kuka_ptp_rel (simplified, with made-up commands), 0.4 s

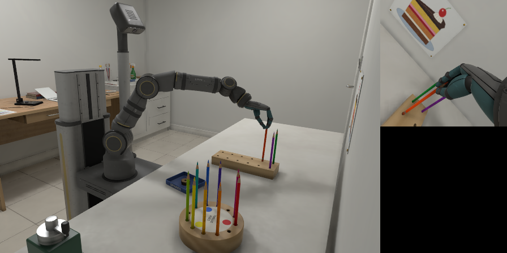R joints -28 22 9 74 -44 39 50, 582 288 967, 33 4 -94, 93 13 33, 0, tips 13 34 104, 21 45 106, 5 43 105. Torso joints 356. Base. Camera 891 -728 1252, -52 80 -28, 83 55 3

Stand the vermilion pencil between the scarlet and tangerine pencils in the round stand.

PTP_REL {A1 0.22, A2 1.36, A3 0.77, A4 -4.81, A5 2.53, A6 4.06, A7 -3.69}
SET_middle({middle_x 0.0, middle_y -1.2, middle_z -0.3})
